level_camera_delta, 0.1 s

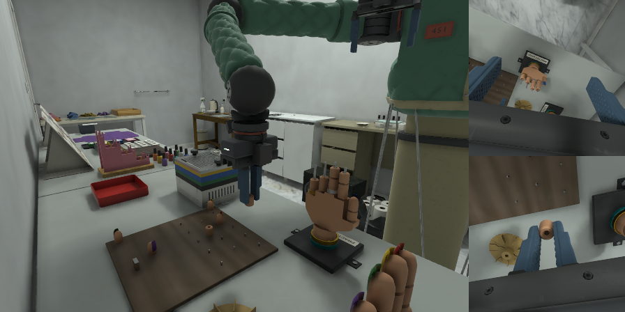R 28 214 468, -1 100 0, 79 1 61, 17. L 355 -94 648, 0 100 0, 75 0 -66, 110. Base. Camera 1167, 0 27 96, 100 2 0

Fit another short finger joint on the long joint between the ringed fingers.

R546471513499501499483 L500500500 B500500500
